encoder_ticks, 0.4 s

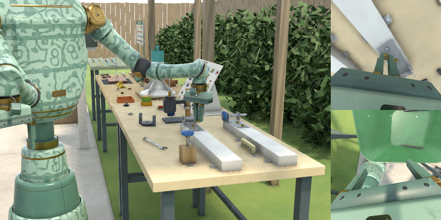R joints 34 -16 35 102 79 158 70, 429 -340 155, 0 0 -100, 0 -100 0, 110. L joints 22 40 -2 76 78 -119 131, 429 496 88, 0 1 -100, -99 -14 0, 12. Torso joints 427. Base. Camera 1473 -839 511, -66 72 -22, 73 68 0
2436,1867,2447,3204,2945,3841,2843,110,2294,2501,2022,2918,2937,698,3538,12,427,0,0,2048

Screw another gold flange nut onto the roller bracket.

2436,1867,2447,3205,2944,3841,2843,110,2285,2480,2009,2909,2895,742,3535,7,427,0,0,2048
